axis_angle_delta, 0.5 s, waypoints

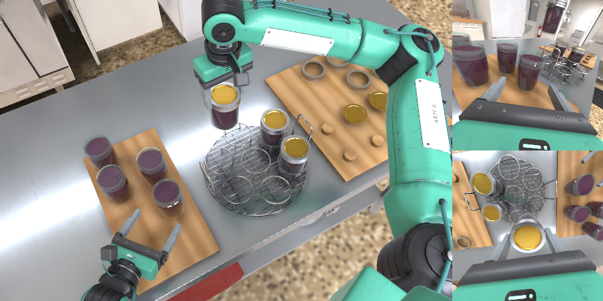R 554 -354 241, 0 1 -100, 30 95 1, 73. L 525 -79 67, 33 -91 -24, -94 -34 0, 92. Base. Camera 194 31 882, 35 -38 -86, -75 -66 -2

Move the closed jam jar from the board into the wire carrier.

right position: -0.4 -4.6 0.1; rotation: -0.05 -0.01 1.00 6.4; gripper: 6.3
left position: 0.0 0.0 0.0; rotation: -0.97 0.16 -0.19 0.1
base: 0.0 0.0 0.0
